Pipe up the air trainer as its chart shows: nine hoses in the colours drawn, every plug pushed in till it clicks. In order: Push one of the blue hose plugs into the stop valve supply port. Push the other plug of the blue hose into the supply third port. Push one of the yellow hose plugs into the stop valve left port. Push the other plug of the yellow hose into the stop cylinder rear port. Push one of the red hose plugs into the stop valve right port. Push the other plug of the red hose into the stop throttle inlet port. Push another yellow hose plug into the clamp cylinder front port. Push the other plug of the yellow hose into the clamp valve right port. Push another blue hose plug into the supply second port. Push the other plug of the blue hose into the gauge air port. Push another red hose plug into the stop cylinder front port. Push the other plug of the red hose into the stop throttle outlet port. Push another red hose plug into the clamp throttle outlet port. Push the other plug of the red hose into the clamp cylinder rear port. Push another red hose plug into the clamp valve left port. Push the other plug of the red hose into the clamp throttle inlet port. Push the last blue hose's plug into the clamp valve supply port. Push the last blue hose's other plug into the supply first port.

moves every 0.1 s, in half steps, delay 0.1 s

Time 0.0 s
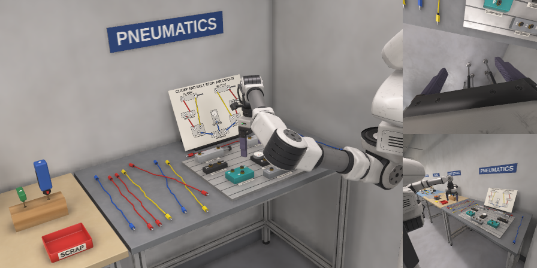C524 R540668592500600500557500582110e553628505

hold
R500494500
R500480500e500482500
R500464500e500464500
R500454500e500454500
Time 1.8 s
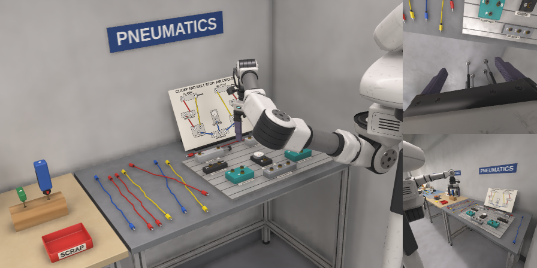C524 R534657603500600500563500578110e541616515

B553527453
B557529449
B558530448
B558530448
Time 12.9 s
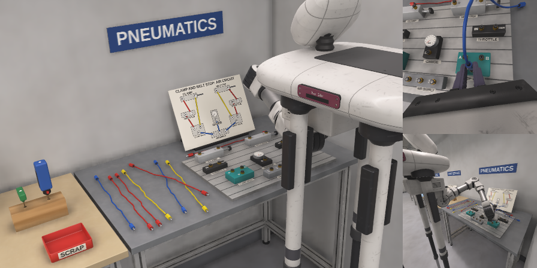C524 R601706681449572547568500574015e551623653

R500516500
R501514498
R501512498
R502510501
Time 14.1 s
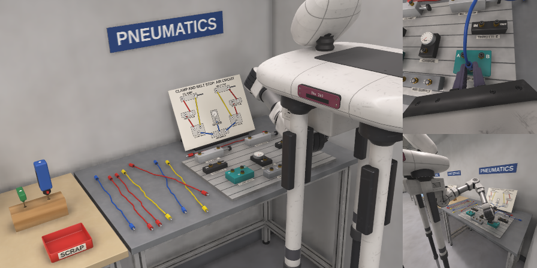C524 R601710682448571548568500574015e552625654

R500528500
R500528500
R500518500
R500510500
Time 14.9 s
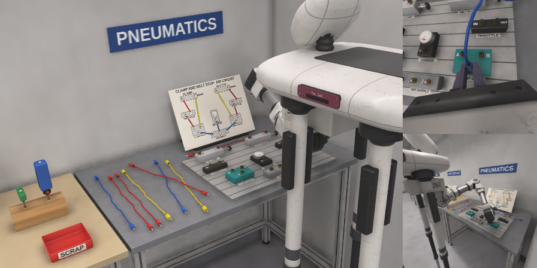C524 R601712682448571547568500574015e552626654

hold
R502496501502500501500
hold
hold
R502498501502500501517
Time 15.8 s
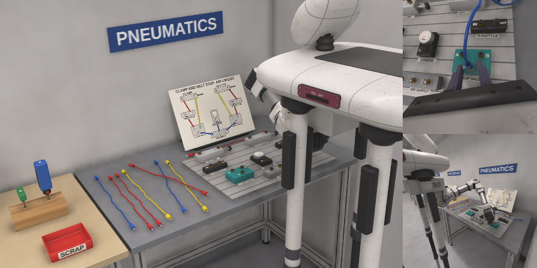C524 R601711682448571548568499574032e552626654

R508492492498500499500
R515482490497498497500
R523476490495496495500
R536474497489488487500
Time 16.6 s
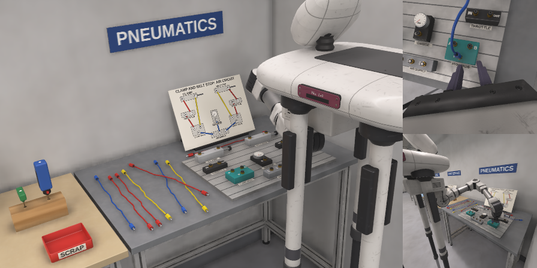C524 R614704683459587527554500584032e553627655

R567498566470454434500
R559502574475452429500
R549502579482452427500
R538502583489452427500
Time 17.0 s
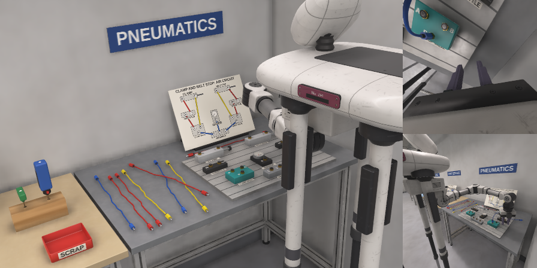C524 R628704700507600499518500598032e546644655

R524500587495452426500
R510500596502452430500
R497500603509450436500
R492500608511446449500e474576474
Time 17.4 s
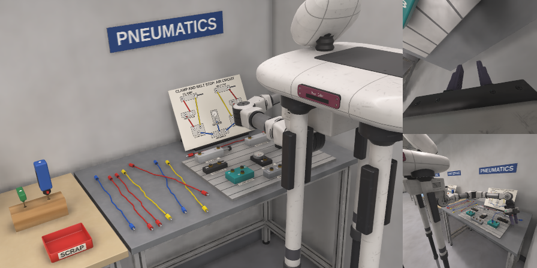C524 R631703720553584510482500598032e536662650

R489502613512442462500
R478506612510440478500
R465508609507438489500
R448512602505436495500
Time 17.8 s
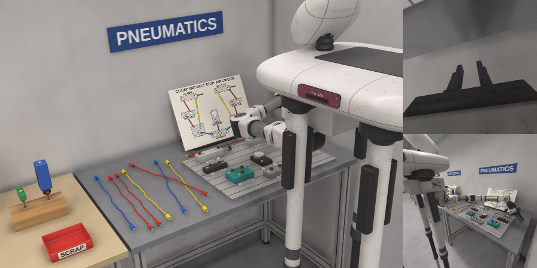C524 R627704740559572536447501585032e535668649

R434518594504436499500
R420524582502438501500
R414530572502442501500
R421534557502450501500
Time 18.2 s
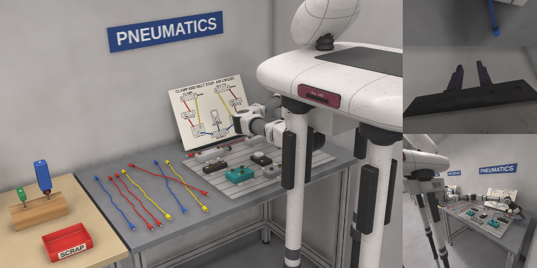C524 R610709761535571561413501549032e538666651

R436536545501458502500
R456534532501470502500
R474530520501482502500
R487522509
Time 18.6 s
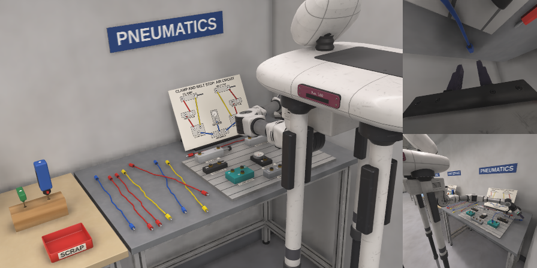C524 R600716768521571567404500529032e540667651

R497514503
R500508500
hold
hold
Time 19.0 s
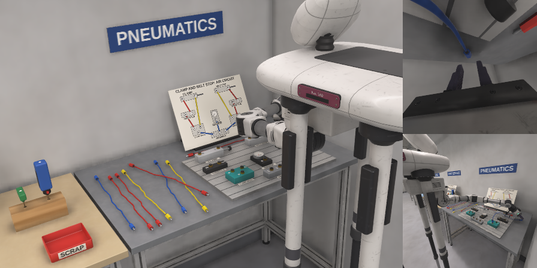C524 R599718769519571568404500527032e541669652

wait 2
R500506500496498499500
R501514498492498500500
R501522498491498502500
R498526499491498504500
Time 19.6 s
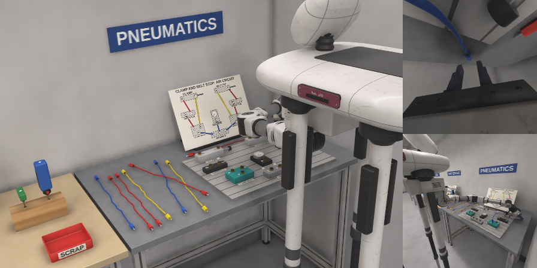C524 R599721768518574565403501526032e543669652

R498524499
R500520500
R498514501
R498510499
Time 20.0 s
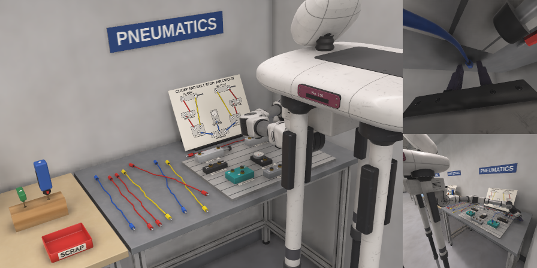C524 R599725768517576563403500525032e545670653

R500506500
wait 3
R500500500500500500469
hold
hold
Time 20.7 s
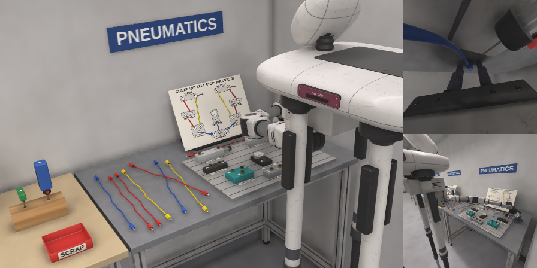C524 R599726768517576563403500525032e545671653

hold
hold
hold
R500496500
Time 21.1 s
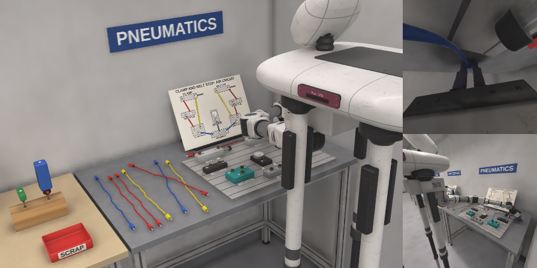C524 R599726768517576563403500525015e545671653

R500490500
R500482500
R500474500
R500476500
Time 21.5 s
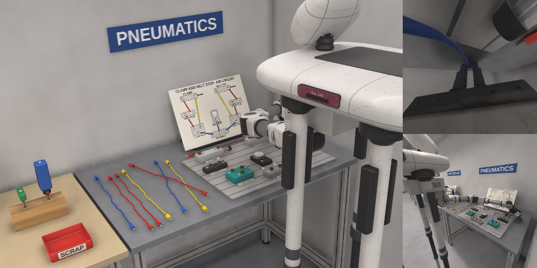C524 R599723768517576563403500525015e544669653

hold
R500498500
R500500500
hold
R500496500
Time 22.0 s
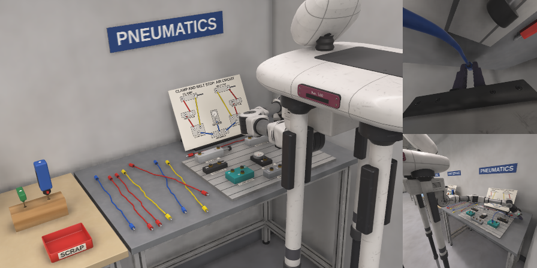C524 R599721768517576563403500525015e544668653

R500488500500498500500
R493476494498494501500
R486464484491490502500
R474448472485482502500
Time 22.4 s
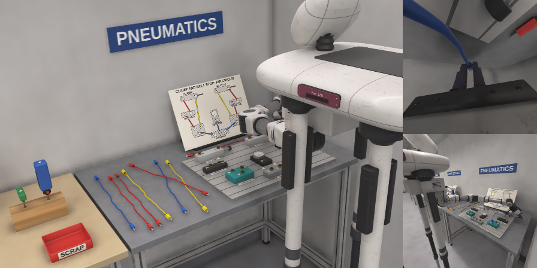C524 R597716767514577562402500521015e543665653

R461436461479470503500
R446428446470460502500
R437424434463452500500
R434426422459446497500
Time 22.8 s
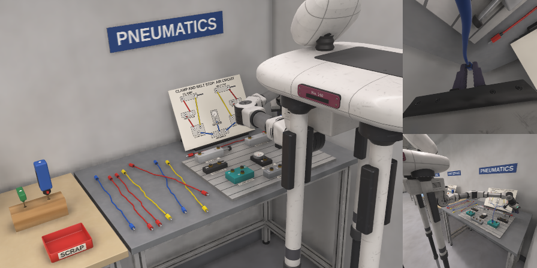C524 R587702756499588547400501495015e539654652

R434434414458444495500
R443446404457442491500
R452462392459442485500
R463476383460442481500
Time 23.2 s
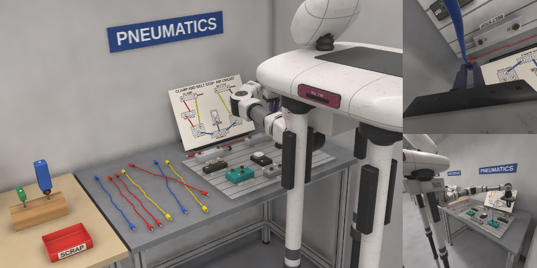C524 R575690736492598517411501455015e533646649

R469488374463442478500e435502456
R477498368464442472500e422504442
R480500366467442468500e414516427
R486504366470444465500e410514412
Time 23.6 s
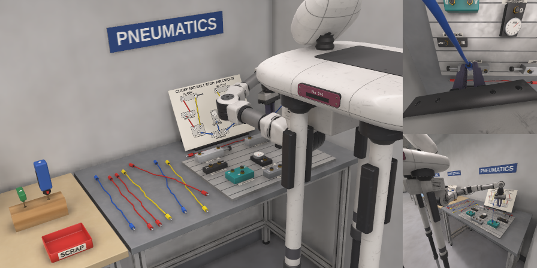C524 R571688712506600495433501425015e522646641

R496508368475444462500e411526400
R510516370479442461500
R523522374482442458500
R536528381487444457500
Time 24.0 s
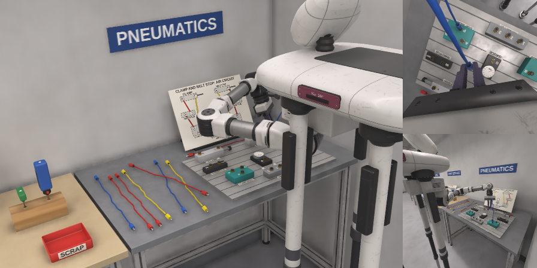C524 R571691685536593489470501405015e503652620

R544536388492448459500
R547540403496454462500e476598363
R541542422498462468500e494596376
R531540444500472477500e505574404
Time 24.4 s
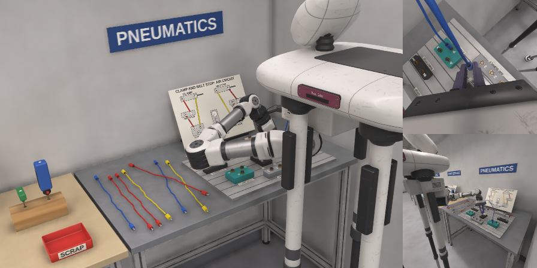C524 R579699663561579503505500400015e494670592

R522534464502482486500
R511526480500490492500
R504520493
R501512498
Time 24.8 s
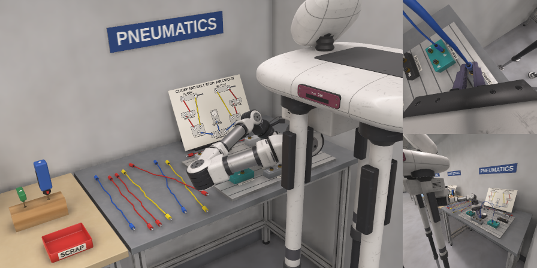C524 R583706656568573511517499402015e495682576

hold
hold
hold
hold
hold
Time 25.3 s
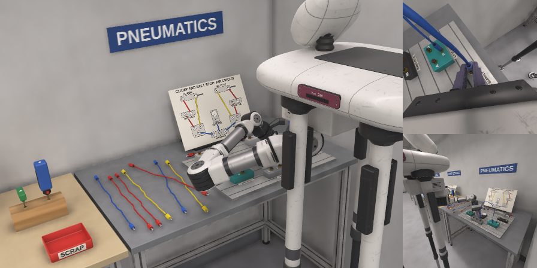C524 R583707656568573511517499402015e495683575

hold
R498504501
R495506503
R495508503
R495510503
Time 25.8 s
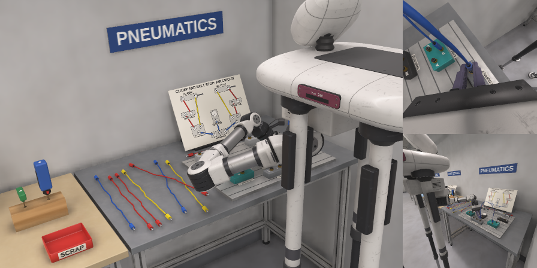C524 R582708657568573511517499402015e496683575

R498514501
R500516500
R500516500
R500514500
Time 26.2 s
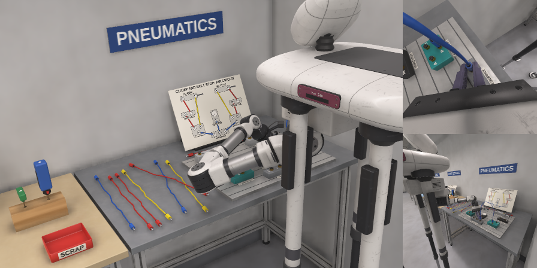C524 R582711657568573511517499402015e496685574

R499512502
hold
hold
hold
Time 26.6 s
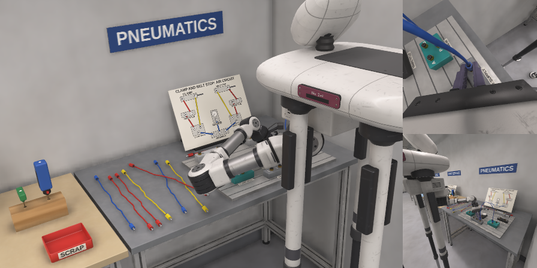C524 R582712657568573511517499401015e496685574

hold
R499506502
R499510502
R499516502
R499522502
R499528502
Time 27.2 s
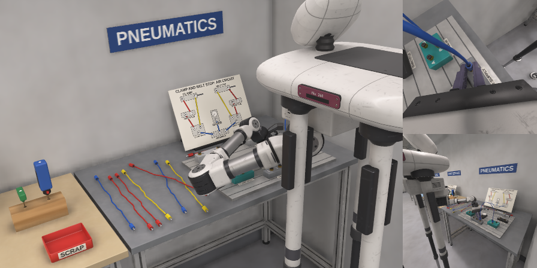C524 R582712657569572511517499401015e496686574

R501528502
R499518502
R499510502
R499504502
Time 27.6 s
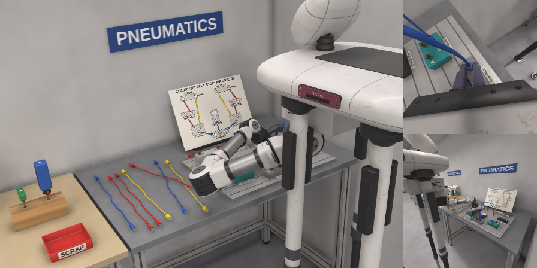C524 R582713657569572512517499401015e497686573

R499498502
R499496502
hold
R499496502502500501500
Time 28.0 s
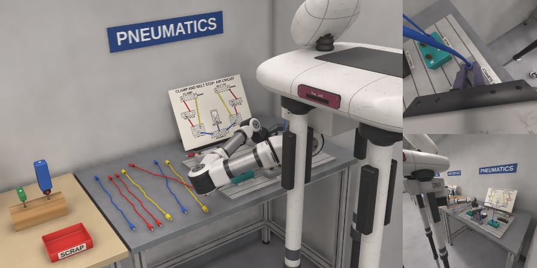C524 R582713657567573511517499401015e496685574

hold
R499496502502500501517
R499498502
R499500502502498499500e504510493
Re505512491
R500500500502500501500
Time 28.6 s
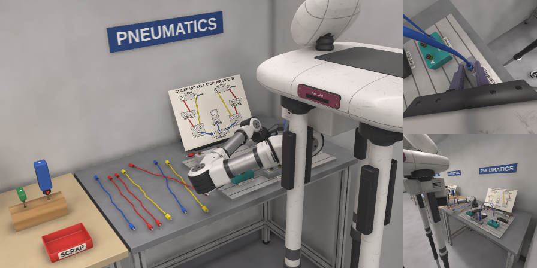C524 R582713657567573512517500402031e496686574

R494496498
R488490497
R475480493
R464472488
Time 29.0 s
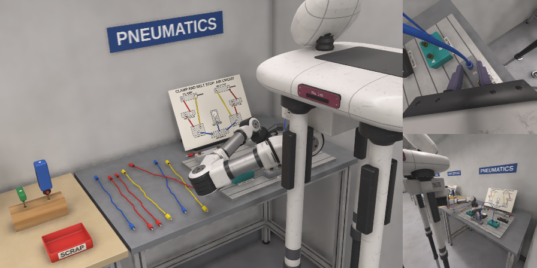C524 R580712656567573512517501402032e496685572

R446462477
R431456465
R417454455e501482426
R409454445e508486417
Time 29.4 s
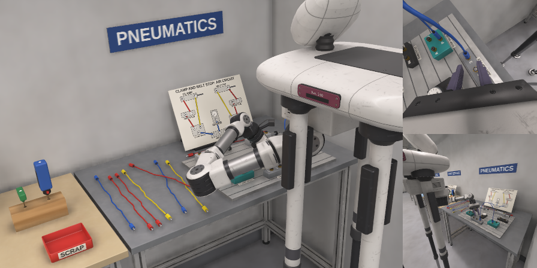C524 R570705652567573513518501402032e495681563

R401454436e512482414
R396456431e516478415
R395460429e519478420
R395462429e521480429
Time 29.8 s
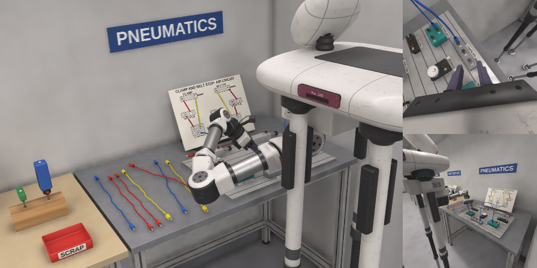C524 R549695639567573513518501402032e498677545

R395468429e521480437
R393474428e519474443
R393482428e516438440
R398488431e515416442
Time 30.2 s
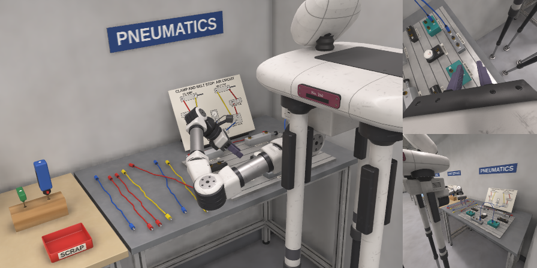C524 R527688623567573513518501402032e502673531

R413494439e514414454
R428496450e510424472
R449498466e507436481
R468498479
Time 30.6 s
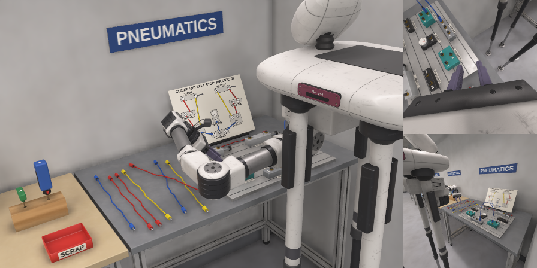C524 R507685609568572513517501402032e506653520

R484498490
hold
hold
hold
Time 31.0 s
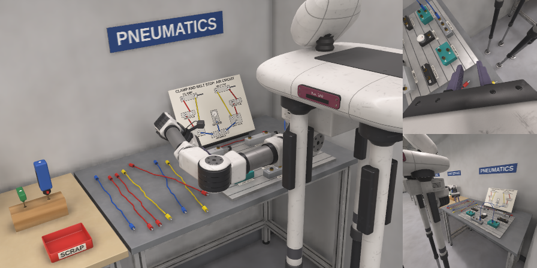C524 R504685607568573512517501401032e506652520

B500498500
B500492500
B501484500
B502475500
B502469500
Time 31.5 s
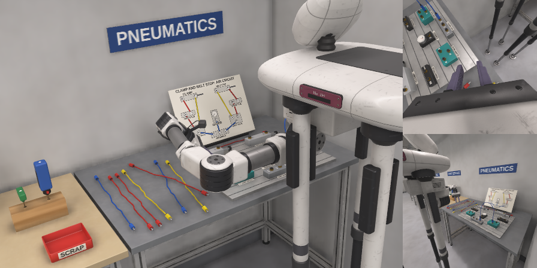C524 R507685609568573512517501401032e508652522

B502464500
B503462500
B503462500
B503465500
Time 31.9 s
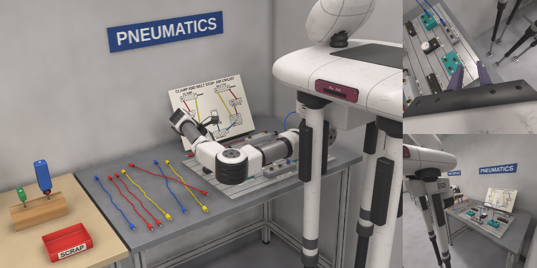C524 R519685618568573512517501401032e520652530

B502469500
B502475500
B501483500
B500491500
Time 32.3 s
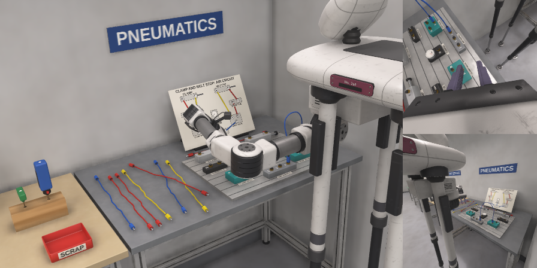C524 R531685627567573512517501401032e532652540

hold
hold
hold
hold
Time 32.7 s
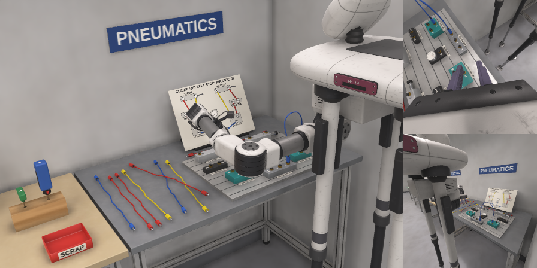C524 R531685627568573512517501401032e533652540

hold
hold
R497496497499498502503
R489490493497494505500
R474488483494484513500
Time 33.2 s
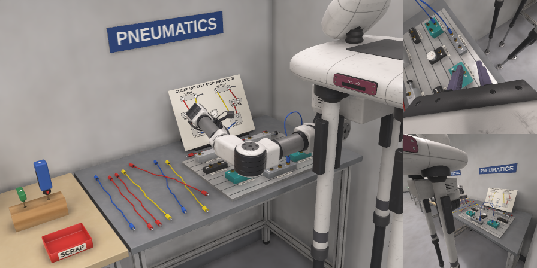C524 R531685627567573513518500402032e533650539

R456488470494474521500
R436488454489460532500
R418488443483450541500
R402492434476442545500
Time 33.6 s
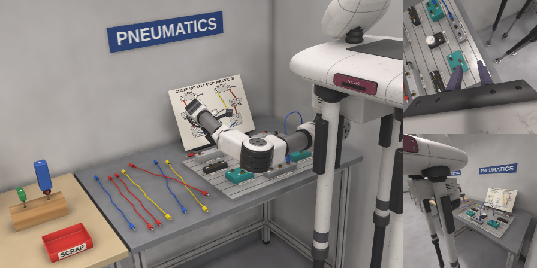C524 R520682619548585521541499409035e542641530

R393498428469436548500
R388502423461432545500e534424490
R390504423454432540500e513426514
R393514426450432534500e487434540
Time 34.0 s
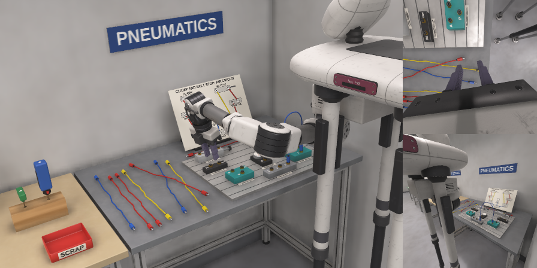C524 R498681604509599510578499437035e548626528

R398526431445432529500e461470552
R407546436442432522500e437496572
R415566444441432513500e424510591
R427584449440434507500e416524612
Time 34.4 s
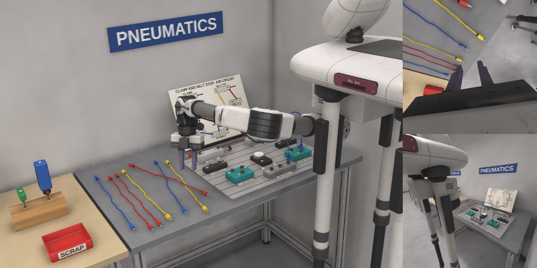C524 R477689589496596471599499483035e537622542

R437596458442438501500e416550622
R449594466452448495500
R461586475460458494500
R474572481472470495500
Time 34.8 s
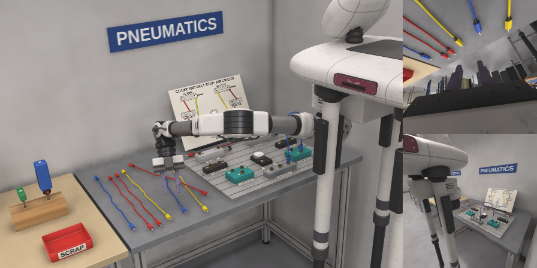C524 R465707581517579440597499526035e522636565

R484556490481482495500
R493536496490492497500
R498520501
R500510500500500500500
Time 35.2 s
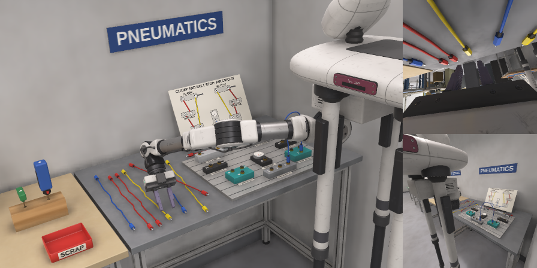C524 R462717578527571434593500538035e519645573

hold
hold
hold
hold
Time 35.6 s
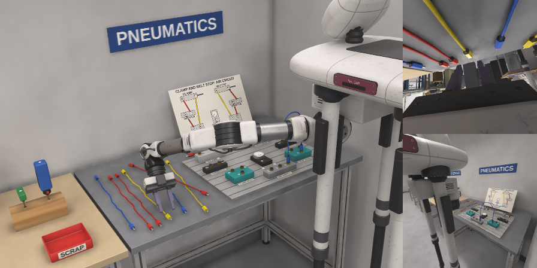C524 R462718578527571434593500538035e519646573

R501506502
R501514502
R503522503
R501526502
R501524502
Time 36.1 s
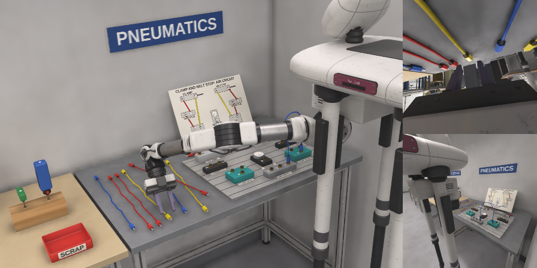C524 R462721579527571434593500538035e518648574

R502520501
R500514500
R500510500
R499506502
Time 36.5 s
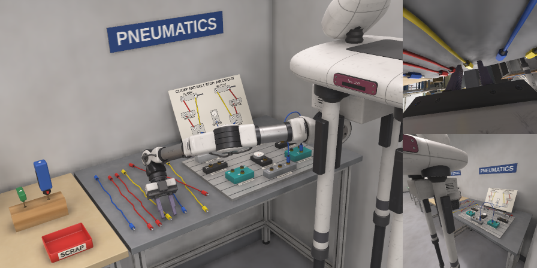C524 R462725579527570434593500538035e518650574

hold
hold
R500500500500502500466
hold
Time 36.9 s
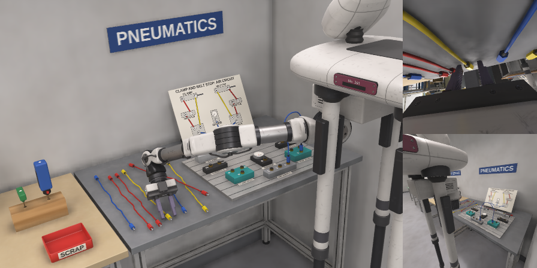C524 R462726579527570434593500538035e518650575

R500498500
hold
hold
hold
